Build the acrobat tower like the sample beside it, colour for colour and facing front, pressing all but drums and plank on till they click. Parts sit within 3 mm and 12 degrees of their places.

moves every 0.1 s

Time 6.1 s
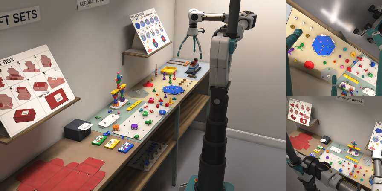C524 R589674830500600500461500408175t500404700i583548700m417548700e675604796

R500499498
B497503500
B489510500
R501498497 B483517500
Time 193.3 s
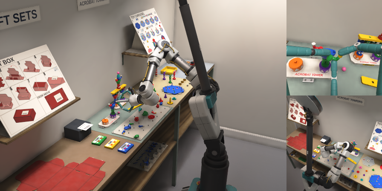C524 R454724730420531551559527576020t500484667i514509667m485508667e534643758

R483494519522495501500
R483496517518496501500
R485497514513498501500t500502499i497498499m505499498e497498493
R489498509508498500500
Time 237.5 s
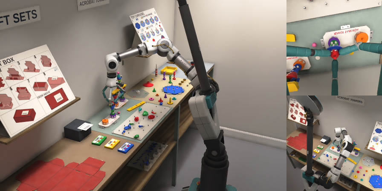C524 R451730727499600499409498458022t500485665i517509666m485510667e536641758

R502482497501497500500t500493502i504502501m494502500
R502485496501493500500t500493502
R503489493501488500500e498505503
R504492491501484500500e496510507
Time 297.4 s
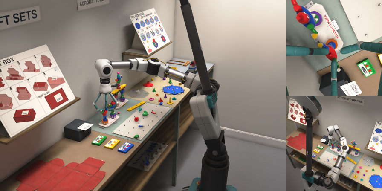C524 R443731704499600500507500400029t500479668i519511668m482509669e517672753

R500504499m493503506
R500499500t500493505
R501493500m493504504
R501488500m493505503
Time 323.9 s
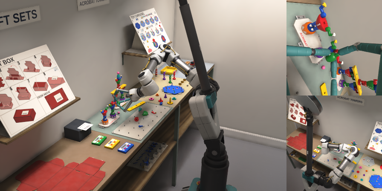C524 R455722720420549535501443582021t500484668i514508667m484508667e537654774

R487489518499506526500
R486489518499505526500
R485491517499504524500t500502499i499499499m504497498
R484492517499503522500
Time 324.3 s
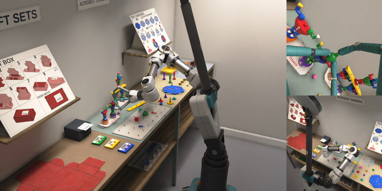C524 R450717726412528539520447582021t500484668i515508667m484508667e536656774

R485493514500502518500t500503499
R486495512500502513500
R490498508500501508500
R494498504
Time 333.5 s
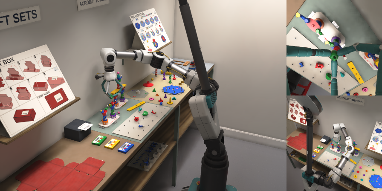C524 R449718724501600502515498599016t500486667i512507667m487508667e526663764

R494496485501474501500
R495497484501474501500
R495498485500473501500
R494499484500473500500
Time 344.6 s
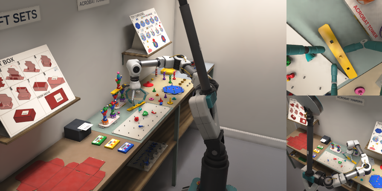C524 R486752767500600500516500599046t500470667i526515668m475514667e566681805

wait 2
R500499499
R500500499
R500507499
R500514499
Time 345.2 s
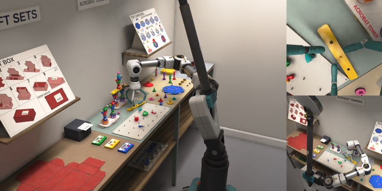C524 R486753767500600500516500599046t500470667i526515668m475514667e567682805

R500519499500499500500e500507501
R500519499
R500514499
hold
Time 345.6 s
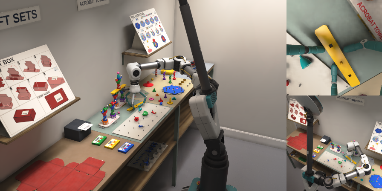C524 R486758767500600500515500599046t500470667i526515668m475514667e566683806

hold
Rt500502501i497499500m502499500
Rt500504501i496498500m504498500
R501500499i496497500
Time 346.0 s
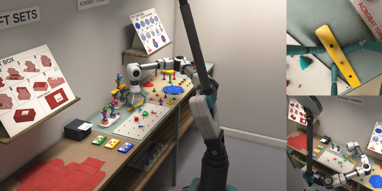C524 R486759767500600500515500599040t500473667i523513667m477513667e566684806

Rt500505500i496497500m504498500
Rt500505500i500500499m504498500
Rt500501500i499500500m501500500
Rt500501499i495498498m503499498
Rt500503498i491495497m505497497
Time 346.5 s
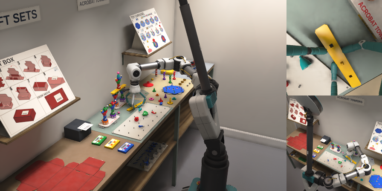C524 R486759767500600500515500599035t500476666i522513667m480511667e566684806

Rt500505497i491495496m507496496
hold
Rt500505498i491495497m507499498
Rm506501499
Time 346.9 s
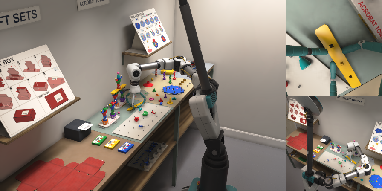C524 R486759767500600500515500599031t500478665i522512667m482508665e566684806

Rt500504499
hold
hold
R500496499m505499498
R501491498
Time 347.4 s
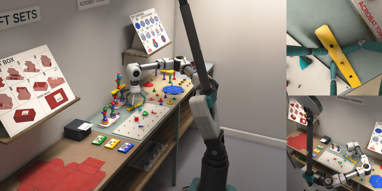C524 R486759767500600500515500599031t500478666i522513667m482508666e566684806

R505486494
R510480488
R514472477
R514464467501499500500
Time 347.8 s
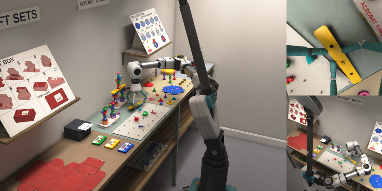C524 R488754764500600500515500599030t500479666i523513668m485507665e567682806

R507458455501498500500
R497454447500496500500e474477483
R484456442500495500500e462476475
R473458441500494500500e454476468
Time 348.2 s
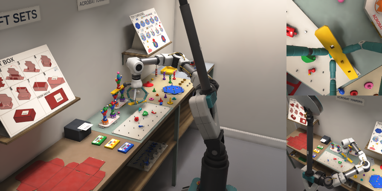C524 R488741750500600500512500599029t500479665i522514668m484505664e561675801

R465463442500494500500e449479462
R458467442500493500500e447482457
R453470444500493500500e447484452
R451472444500493500500e448486448
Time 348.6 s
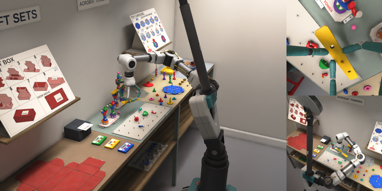C524 R477731733500600500505500600029t500479665i522514668m484505664e545668789

R449474445500493500500e450488444
R449477446500493500500
R452482449500494501500
R457487454500494501500
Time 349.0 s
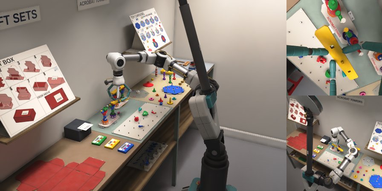C524 R461724717501600500498500600029t500479665i522514668m484505664e530664771

R466496463
R476503474500497501500
R486505484500498501500
hold
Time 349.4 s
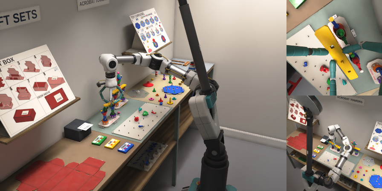C524 R452724708501600500494500600029t500479665i522514668m484505664e522665760

hold
hold
hold
hold
R501493499501500500500
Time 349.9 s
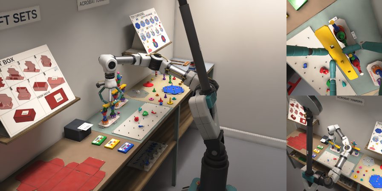C524 R451724707500600500493500600029t500479665i522514668m484505664e522665759

R500487498502500498500
R500484497505499496500
R500486496509499493500
R500493496511499492500
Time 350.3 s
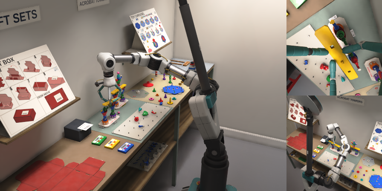C524 R451720707505600505493495600029t500479665i522514668m484505664e521663755

R500499497512499491500
R501506498510499493500
R502511500507499495500i491493495m504503499
R502510500
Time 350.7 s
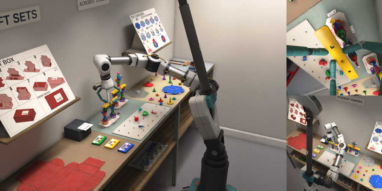C524 R451722708512598515491486599029t500479665i522513668m484505664e517662746

R502506500502500499500
hold
hold
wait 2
R497500501
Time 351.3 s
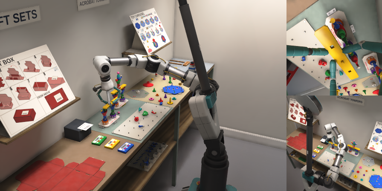C524 R452723708512598516491485598029t500479665i522513668m484506664e517663745

R493500503500501499500
R490500505
R489500505
R489500505501501500500
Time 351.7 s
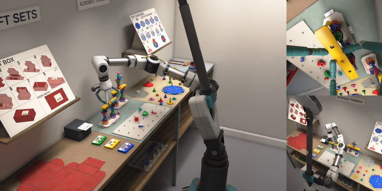C524 R449724709514598516491485599029t500479665i522513668m484506664e516664743

R489501505
R492505503
R495508502
R498510501
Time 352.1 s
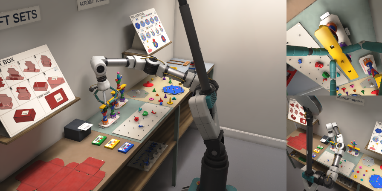C524 R446725711514598516492484598029t500479665i522513668m484506664e515665741

R499510500
hold
hold
R501501499
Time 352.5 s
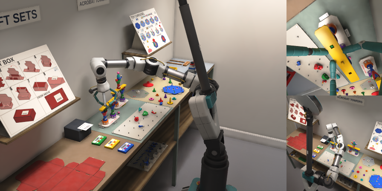C524 R446727711513598517492484598029t500479665i522513668m484506664e515666741

hold
hold
hold
R501500499
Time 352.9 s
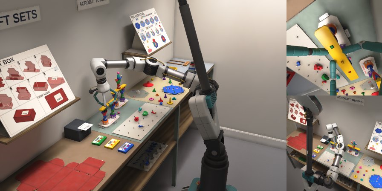C524 R446728711514598517492484598029t500480665i522513668m484506665e515667741

R501501499
R501502499
hold
hold
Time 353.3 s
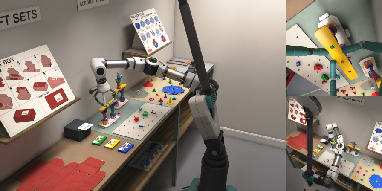C524 R446728711513598516492484598029t500480665i522513668m484506665e515667742

Ri493496497m503501499
Rt500501500i497498499m501500500
Rt500499500i501500500m499500500
Rt500498500i501500500m499501500
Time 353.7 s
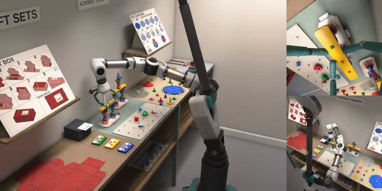C524 R446728711513598516492484598030t500479665i523514668m484506664e515667742

Rt500498500i501500500m498502500
Rt500497500i502501500m497502500
Rt500496500i503502501m496502500
hold
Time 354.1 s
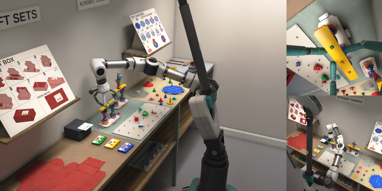C524 R446729711513598517492484598038t500475665i526515668m480508665e515667742

Ri500500499
Rt500499501i498499499m497503501
Rt500499502m497504502
Rt500498502i499499500m497504502
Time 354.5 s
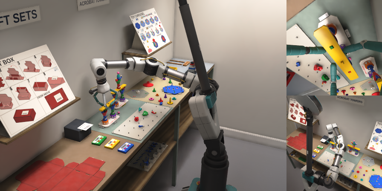C524 R446729711513598517492484598042t500473667i525515668m476512666e515667742

hold
Rm499502501
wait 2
R500494498
R500490497
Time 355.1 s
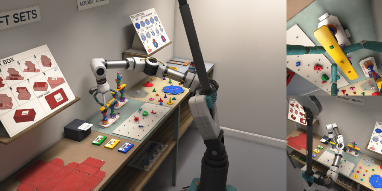C524 R446728711513598517492484598044t500472667i525514668m475514667e515667742

R499484496
R499482495
R498480495499499500500
R498479495498497500500
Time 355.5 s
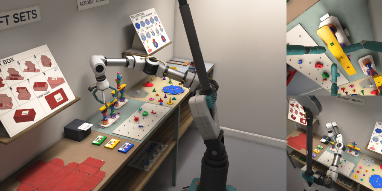C524 R445723710513598516492485599044t500472667i525514668m475514667e514665739

R497480495497493500500
R497482495496490501500t500503500i497498500m502499500
R497486494494486502500t500508500i493496500m507496500
R497489494493483503500t500512500i489494500m510494500
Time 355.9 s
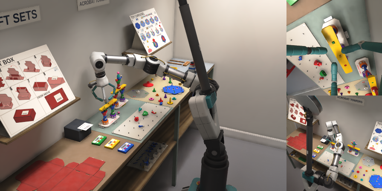C524 R444718708511599513481489598032t500478667i519511668m480512667e515663738

R497493495493481503500t500512500i489494500m510494500
R497495495493480503500t500507500i494497500
R497498495493480503500t500507496i492495495m508495496
R497501496493480504500t500502500i498499500m501499500
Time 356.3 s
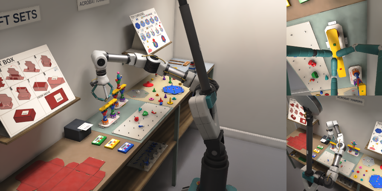C524 R442717707506600507462496592007t500490665i508505665m491505665e516663741

R497505496493482504500t500502499i498498499m502499499
R498509496494484504500t500510494i488493493m512493493
R499513497495488503500t500501501i500500501m501500501
R499517497497491502500t500502501i497498500m503499500
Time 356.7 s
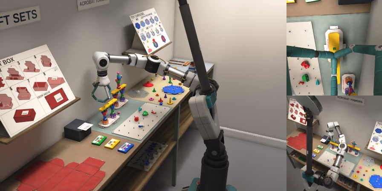C524 R441720706501600501447499585001t500493665i506503665m494504665e517665747

R500519498t500497503i503502503m498502503
R500520498t500497502m498501502
R501517498
R501514499
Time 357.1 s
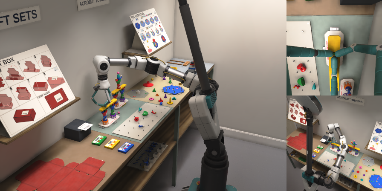C524 R440726705501600501445500583006t500490668i508504667m492505667e517668749

R501511499
R501509499
R500511500
R500513500500500500500
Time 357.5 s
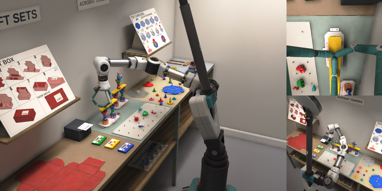C524 R441727705500600500445500583005t500492665i508505666m492505666e517669750

R500515500t500498503
R500517500i501501502m499500502
R499517501t500499501i499499500m501499500
R499517501t500502500i495497498m505497498
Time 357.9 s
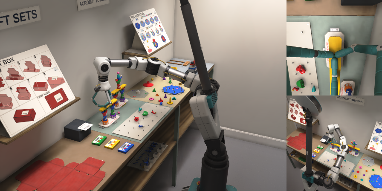C524 R441728705500600500444500583004t500492664i507504665m492505665e516669750

Rt500504499i493496497m507495497
Rt500500502i497499501m503498501
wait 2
R499513500
R500510500
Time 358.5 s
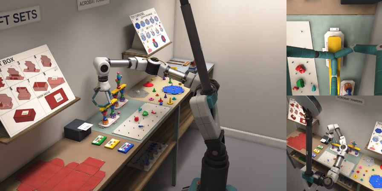C524 R441728705500600501445499583001t500495663i507503663m493504664e516670749

R500508500
R500505500
R500503500
R500500500
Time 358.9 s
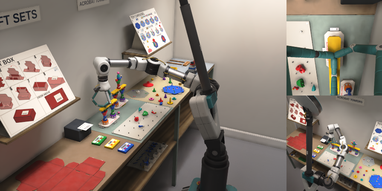C524 R441728705500600501445499583001t500494664i506503664m493503665e516669749

R500495499
R501489499
R501484499t500500501i497499500m503499500
R502480499t500497502i503502502m498502502
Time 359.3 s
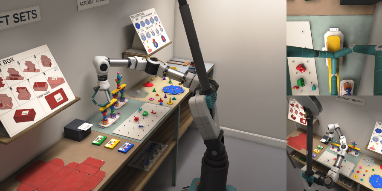C524 R440726706500600500445500583000t500493665i505503666m494503666e517668749

R502484499t500497502
hold
hold
Rm499500500
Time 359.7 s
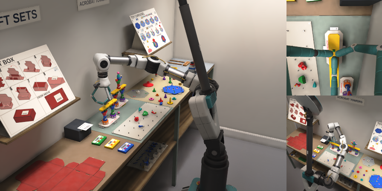C524 R440722706500600500445500583006t500490667i508505667m492505668e517667749

hold
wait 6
R502493499500502500500t500494500i505503500m495503500
R504486500500504499500t500489500i510506500m490506500e503493497
R509481502499509499500t500488500i511506500m489506500
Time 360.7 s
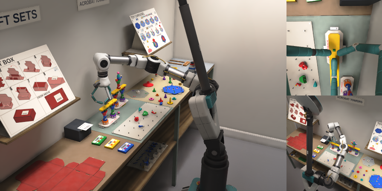C524 R441721706500600500446500584019t500484667i514508667m486508668e517666749

R515482505498514498500m493504500
R520487507497519497500
R523493510496523496500t500499500
R525497510496525495500
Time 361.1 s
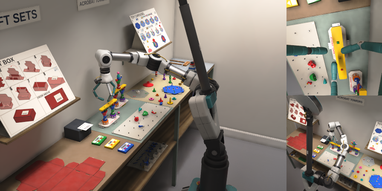C524 R446716708502600497461503592035t500476667i521512668m479512668e520663753

R526500510496526494500
R526504510497526494500
R526507510497526493500
R526509510498526493500
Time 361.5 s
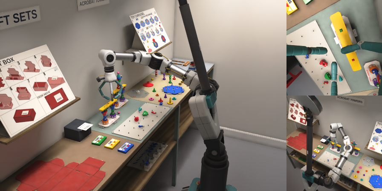C524 R454717711507599492487509599035t500476667i521512668m479512668e524664762

R526510511498526493500
R527510510498526493500
R527511510498526492500
R527512510498526492500
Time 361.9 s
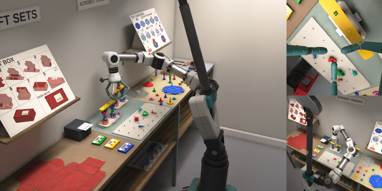C524 R462720714511599487515511598035t500476667i521512668m479512668e528667770

R526513510498526492500
R526514510499526491500
R527514510499526491500e517508524
R527516510500526491500e517509523
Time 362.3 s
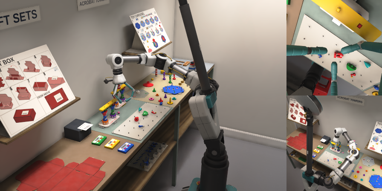C524 R470725717515597482542510590035t500476667i521512668m479512668e533670778

R527517509500526491500
R527519509500525490500
R527521508500525490500
R528525508500525489500
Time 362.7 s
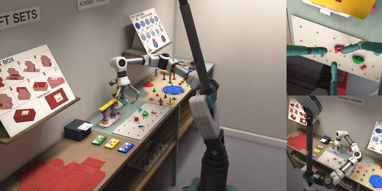C524 R478730720519595477566505575035t500476667i521512668m479512668e539673785

R529529507501525489500
R527535506501523490500
R525538503501519491500
R519537500501514494500e511518513
